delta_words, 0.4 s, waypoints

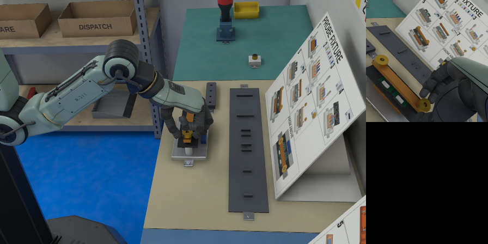R -43 682 825, 0 100 0, 99 0 14, 27, tips 19 33 148, 31 79 150, 8 79 150, -13 49 79. Camera 771, -5 62 78, 100 8 0

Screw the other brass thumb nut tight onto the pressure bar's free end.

R right 0 tipaway 0 close 13t502512498i499493499m500493498r500500499
